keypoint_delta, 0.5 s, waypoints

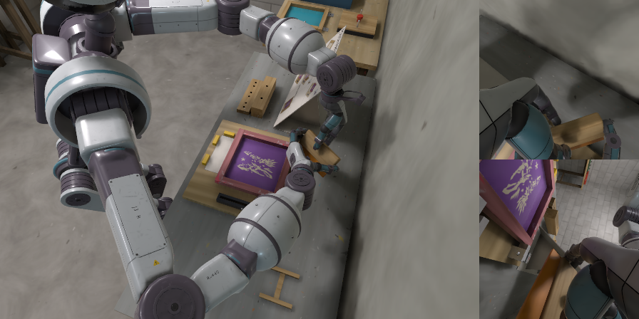R 261 834 614, 77 35 52, -56 -1 83, 119, tips 22 -27 145, 30 140 148, 6 138 150. L 273 818 628, -37 78 -50, -60 -61 -51, 21, tips 21 -29 153, 22 -87 155, 8 -54 93. Base. Camera 997, 0 82 57, 100 0 0

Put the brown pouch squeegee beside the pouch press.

R500500500t496510503i499479507m500486503 L500500500507507506492492494t500492500i501510500m500500500 B500500500
